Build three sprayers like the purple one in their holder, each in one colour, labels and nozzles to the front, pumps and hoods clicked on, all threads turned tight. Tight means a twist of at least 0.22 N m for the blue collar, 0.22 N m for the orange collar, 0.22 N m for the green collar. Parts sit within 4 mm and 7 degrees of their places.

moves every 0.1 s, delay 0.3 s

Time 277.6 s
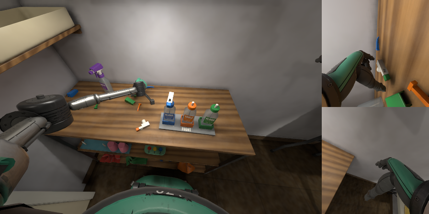C552 R635547328500600500527500596096t515488623i521606624m504606625r487607622l472604602e628529225 L457624389438571534453501412066t515508624i515398625m506456575r490460566l479461560e418561294

L500515500e506503501
L500512500
L500509499
L500503500
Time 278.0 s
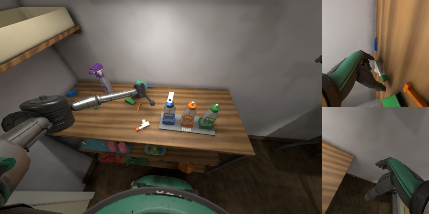C552 R635547328500600500527500596096t515488623i521606624m504606625r487607622l472604602e628529225 L457627389438571534453501412066t515508624i515398625m506456575r490460566l479461560e419562295

hold
Lt500496500i500502500
Lt500493500i500504500
Li500505500
Lt500494500i500505500
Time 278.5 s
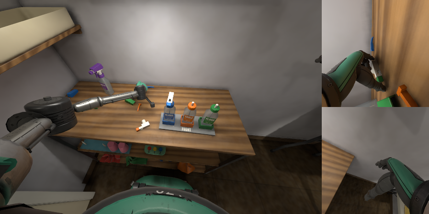C552 R635547328500600500527500596096t515488623i521606624m504606625r487607622l472604602e628529225 L457630389438571534453501412065t515507624i515399625m506456575r490460566l479461560e420563294

Lt500493500i500506500
Lt500493500i500506500
Lt500493500i500505500
Lt500493501i500507501m500500499r500500499l500500499
Lt500486500i500514501m500500497r500500497l500500498
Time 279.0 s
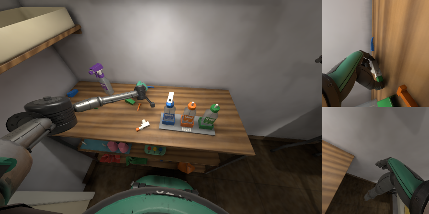C552 R635547328500600500527500596096t515488623i521606624m504606625r487607622l472604602e628529225 L457630389438571534453501412051t516498624i515407625m506456575r490460566l479461560e420563295

Lt500479500i501521501l500500497
Lm500500497r500500497
Lt501479499i501521500m500500497r500500497l501500497
Lm500500497
Lm500500497r500500497l501499498
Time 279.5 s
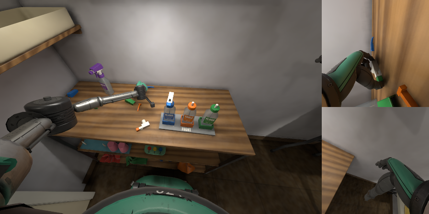C552 R635547328500600500527500596096t515488623i521606624m504606625r487607622l472604602e628529225 L457630389438571534453501412049t515496624i515408626m506456572r490460563l479461557e420563294

Lm500500497r500499497l500500498
L500497500
L500486500m500500497r500499497l500500498
L501473500498500498500
